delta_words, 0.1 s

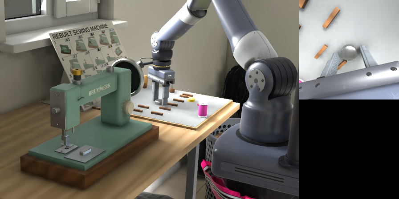R 60 531 1727, 0 100 0, -53 0 85, 52. Base. Camera 558, 1 29 96, 100 -4 0

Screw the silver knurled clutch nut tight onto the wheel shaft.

R down 3 tipaway 0 B500500500
